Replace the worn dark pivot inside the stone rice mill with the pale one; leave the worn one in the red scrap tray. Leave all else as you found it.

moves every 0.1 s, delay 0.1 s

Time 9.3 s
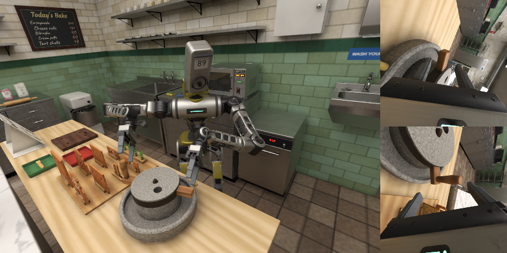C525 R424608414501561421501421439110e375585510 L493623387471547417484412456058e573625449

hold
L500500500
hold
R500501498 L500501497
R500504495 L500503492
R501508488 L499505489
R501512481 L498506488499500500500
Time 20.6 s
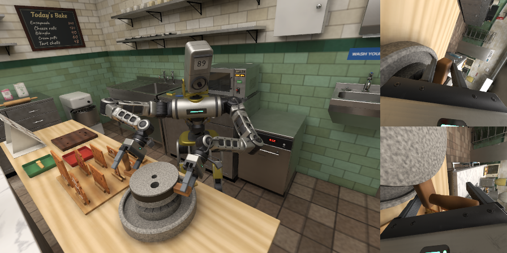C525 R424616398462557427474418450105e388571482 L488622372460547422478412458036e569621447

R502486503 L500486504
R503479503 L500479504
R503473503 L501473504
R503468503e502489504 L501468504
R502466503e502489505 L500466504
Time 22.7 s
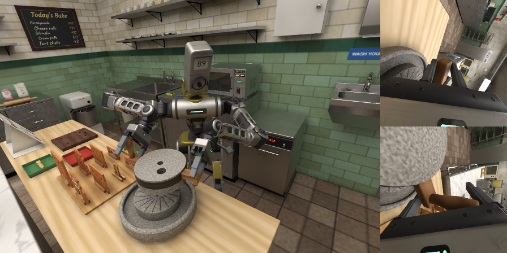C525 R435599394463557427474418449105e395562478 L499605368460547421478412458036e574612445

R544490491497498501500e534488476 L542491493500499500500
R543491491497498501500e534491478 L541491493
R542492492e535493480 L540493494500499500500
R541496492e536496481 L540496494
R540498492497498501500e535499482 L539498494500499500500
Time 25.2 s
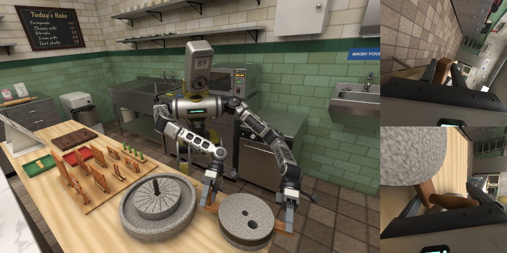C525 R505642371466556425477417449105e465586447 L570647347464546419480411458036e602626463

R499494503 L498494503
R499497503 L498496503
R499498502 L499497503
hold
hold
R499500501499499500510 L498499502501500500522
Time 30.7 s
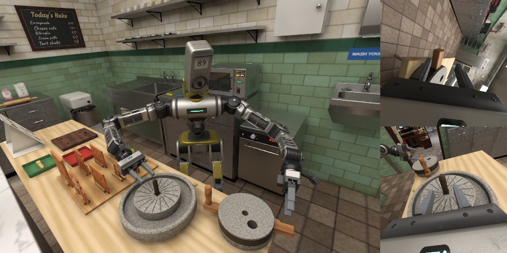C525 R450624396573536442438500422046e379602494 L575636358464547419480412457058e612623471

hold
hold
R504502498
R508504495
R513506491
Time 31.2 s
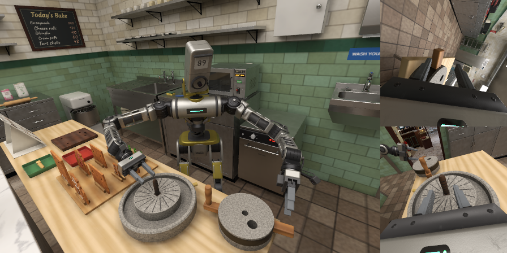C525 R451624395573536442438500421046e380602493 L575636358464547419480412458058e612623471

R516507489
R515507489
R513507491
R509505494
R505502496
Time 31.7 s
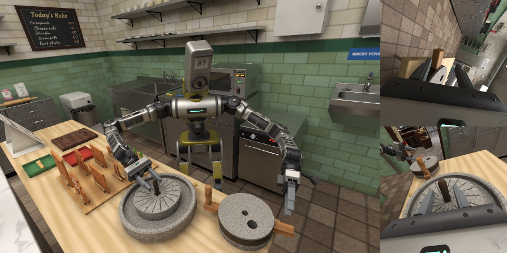C525 R458628390574536443438500421046e383604486 L575636358464547419480412458058e612623471

R502501498
hold
hold
R500500500500500500460
R500500500500500500460
R500500500500500500460
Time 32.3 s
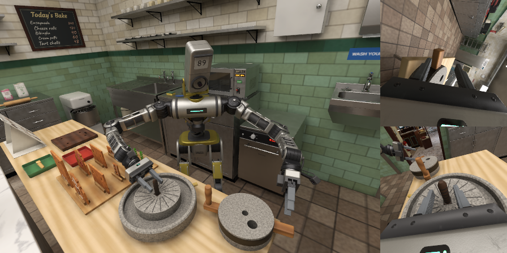C525 R459628389573536442438500421046e384605484 L575636358464547419480412458058e612623471

R500500500500500500482
hold
R500497500
R500494500
R500488500
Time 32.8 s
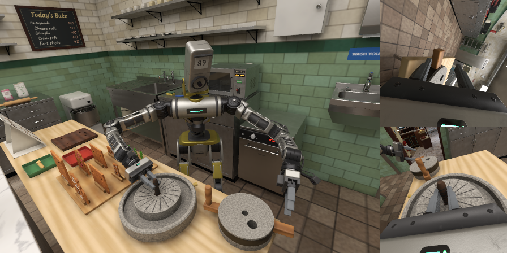C525 R459627389573536442438500421018e384604484 L575636358464547419480412458058e612623471

R500482500
R500474500
R500469500
R500463500
R500458500
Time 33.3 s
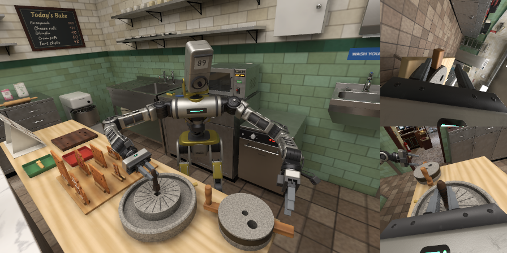C525 R459615389573536442438500421018e383600484 L575636358464547419480412458058e612623471

R500456500
R501458500e502482496 Le500501500
R500469500
R500481500
R500491500500500499500
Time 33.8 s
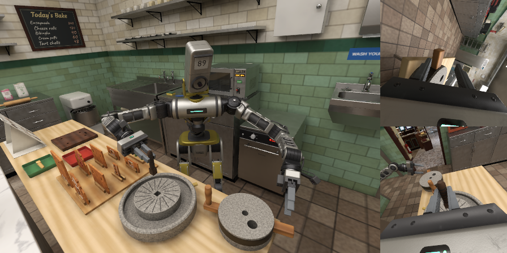C525 R459595389573536442438500421018e384592482 L575636358464547419480412458058e612623471

R500497500
hold
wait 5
B500500502
B500500508
B500500516
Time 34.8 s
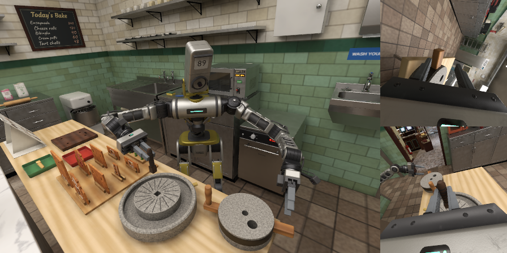C525 R459593389574536442438500421018e384591482 L575636358464547419480412458058e612623472

B500500524
R501500499 L501500501 B500500532
B500500541
B500500548
R501500500 L501500500 B500500554
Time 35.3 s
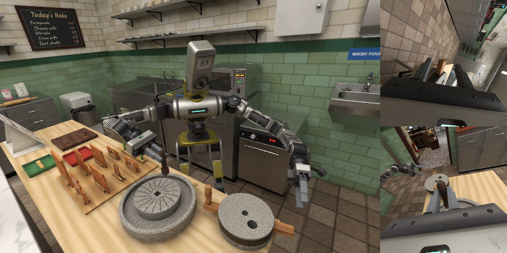C525 R474593385579536450447500415018e390591470 L592636367473547416485412456058e618623483

B500500560
L501500500 B500500566
B500500571
L501500501 B500500575
B500500578
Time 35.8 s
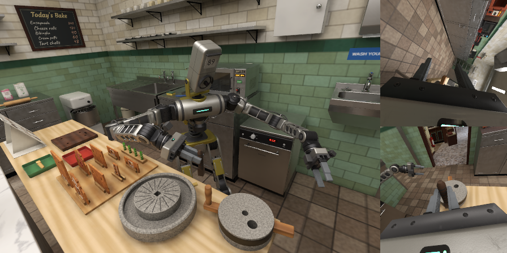C525 R509593382589536470468500405018e407591444 L628636392493547412496412453058e626623511

R501500501 B500500580
B500500582
R500500500 B500500582
B500500582
B500500580
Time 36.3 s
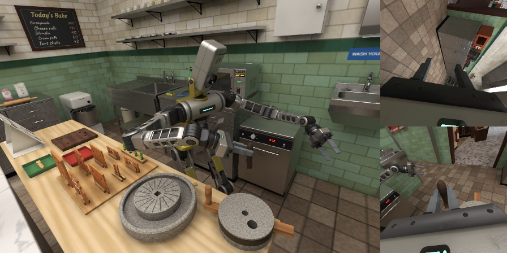C525 R554593390593536498498500400018e438591419 L664636436520547414510412454058e626623549

B500500578
B500500575
B500500572
B500500567
L500500499 B500500561
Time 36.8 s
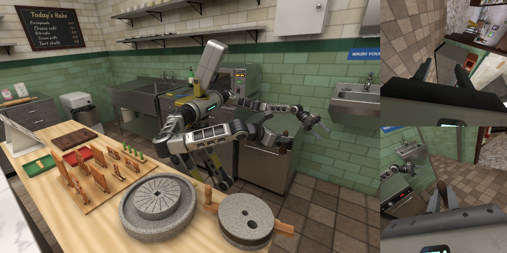C525 R592593410590536525527500404018e473591404 L685636486544547423523412459058e615623583

B500500555
R499500499 B500500549
B500500542
L500500499 B500500534
B500500526
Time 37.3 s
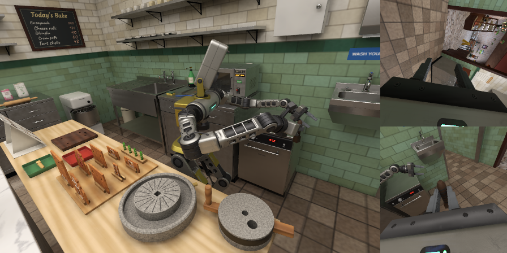C525 R614593430583536543546500411018e499591400 L690636523558547434531412465058e603623604

R499500499 B500500518
L500500498 B500500510
R499500499 B498500502
B492500495
B482500490
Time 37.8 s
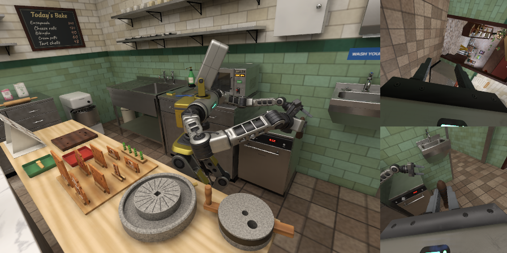C525 R620593437580536548551500414018e506591400 L690636533562547437533412466058e598623609

B472500485
B463501480
B456501476
R499499500 L499499500 B449501473
B443501470
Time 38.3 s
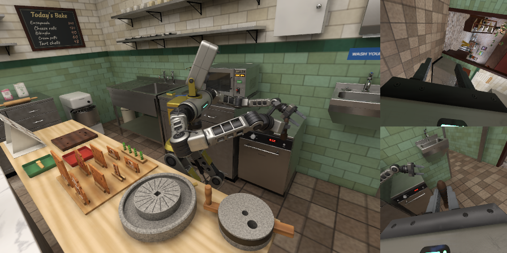C525 R599594436583536543546500411018e483591407 L675637528558547434530412464058e588623610

B438502467
B435503465
L500500500 B433503463
B431502463
B431502463
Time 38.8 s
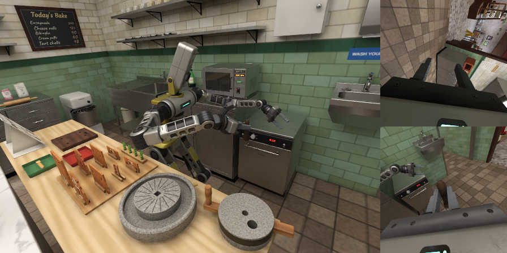C525 R556593440588536532534500406018e437591426 L643636522549547427526412461058e567623614

R499500500 B433502464
B436502465
B440502468
B446502470
B452501474
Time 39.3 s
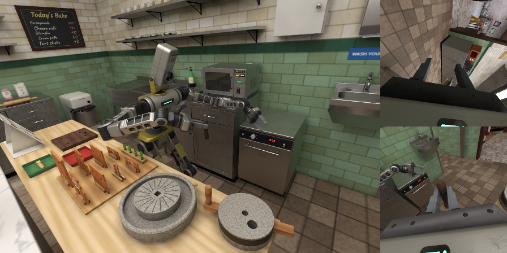C525 R511593450591535520521500402018e392591452 L609636520539547421520412458058e546623621

R502501500 B459501478
B467501482
R502500500 L501501501 B476500487
B485500492
hold
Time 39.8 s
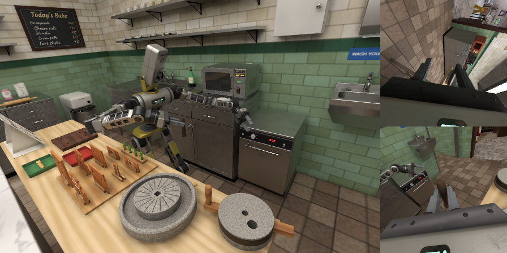C525 R486593459593536512513500401018e367591470 L589636521533547418517412456058e534623626

hold
hold
hold
hold
hold
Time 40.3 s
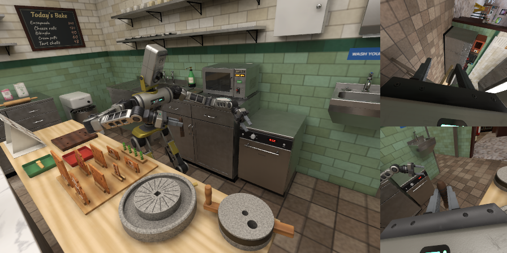C525 R484593460593536512513500401018e366591471 L588636521532547418517412456058e533623627

hold
R492500499500502501500
R482500498500505502500
R467499496500510503500
R455499494500514504500
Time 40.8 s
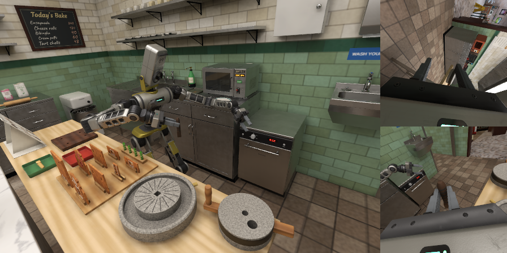C525 R479593459592538507507501400018e362591473 L588636521532547418517412456058e533623627

R447499493500516504500
R445500492500516505500
R444500492501516506500
R444500493501517505500
R443500493501517505500
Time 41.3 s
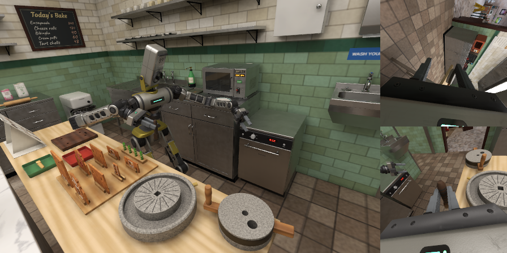C525 R450593456587545479477500403018e339591485 L587636521532547418517412456058e533623627

R443500493502517505500
R443500493502517505500
R443500494503517506500e478512530
R442501495504517507500
R442502497505516508500
